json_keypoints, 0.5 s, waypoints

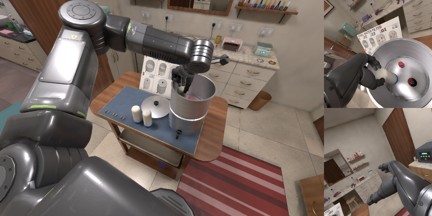R 280 -369 1372, 75 60 -30, 67 -67 32, 96, tips 15 -12 123, 21 106 124, 4 106 125, -13 107 122, -28 104 102. L 498 203 1110, 1 0 -100, -75 -67 0, 32, tips 16 -23 124, 23 -69 125, 6 -70 125, -10 -40 66, -21 -39 59. Base. Head 30 48. Camera 58 70 1472, 58 32 -75, 50 -87 2
{"right": {"points": [190.7, -440.4, 1407.7, 241.6, -329.6, 1353.8, 318.9, -407.8, 1390.8], "thumb": [15.0, -12.1, 123.1], "index": [21.1, 105.7, 124.2], "middle": [4.0, 106.4, 125.3], "ring": [-12.5, 106.7, 121.6], "little": [-28.1, 104.4, 102.2]}, "left": {"points": [497.1, 203.0, 1230.1, 478.5, 185.7, 1110.1, 517.0, 220.1, 1110.2], "thumb": [16.2, -23.1, 124.4], "index": [23.5, -69.2, 125.5], "middle": [6.1, -70.4, 124.6], "ring": [-10.2, -40.1, 66.2], "little": [-21.2, -39.5, 59.4]}, "base": [0.0, 0.0, 0.000], "head": [0.522, 0.839]}

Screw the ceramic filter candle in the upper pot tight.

{"right": {"points": [191.3, -440.3, 1408.5, 242.1, -329.6, 1354.4, 319.4, -407.8, 1391.4], "thumb": [14.9, -12.0, 123.1], "index": [21.1, 105.6, 124.2], "ring": [-12.6, 106.7, 121.6]}, "left": {"points": [496.4, 202.4, 1225.6, 473.4, 210.6, 1105.6, 519.8, 194.5, 1105.7], "thumb": [14.2, -25.1, 124.4], "index": [23.5, -69.3, 125.5], "middle": [6.1, -68.5, 125.4], "ring": [-10.3, -40.0, 66.2], "little": [-20.9, -39.5, 59.4]}, "base": [0.1, 0.0, 0.000]}
